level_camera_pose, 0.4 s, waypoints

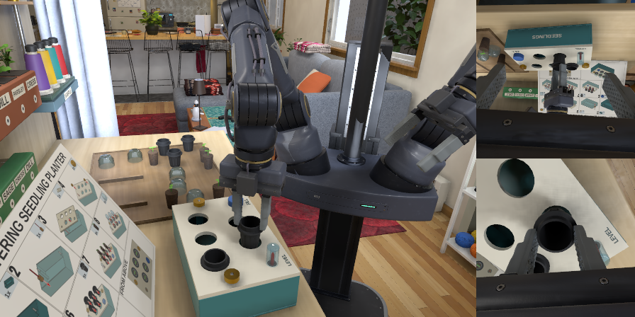R 31 369 540, 0 100 0, 95 0 -32, 40. L 320 241 585, -68 73 -5, 8 0 -100, 110. Base. Camera 1364, 1 41 91, 100 -2 0
R508592385500600500595500468040 L580560396432573495508500400110 B500500500

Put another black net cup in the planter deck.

R508600385500600500595501468052
